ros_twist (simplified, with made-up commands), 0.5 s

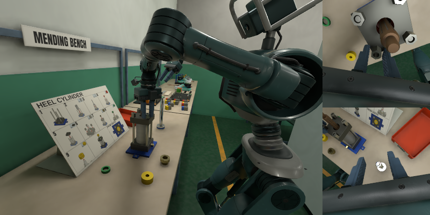R 459 -233 316, 45 45 -77, 71 -70 0, 46. L 457 64 194, 0 1 -100, -62 -78 -1, 27. Base. Camera 255 674 430, 22 -93 -30, -97 -24 5

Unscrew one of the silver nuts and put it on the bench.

right_twist: {linear: {x: 0.000, y: 0.000, z: 0.000}, angular: {x: 0.00, y: 0.00, z: 0.00}}
right_gripper: {position: 0.046}
left_twist: {linear: {x: 0.000, y: -0.001, z: -0.001}, angular: {x: -0.01, y: 0.01, z: -1.74}}
left_gripper: {position: 0.027}
cmd_vel: {linear: {x: 0.000, y: 0.000}, angular: {z: 0.000}}
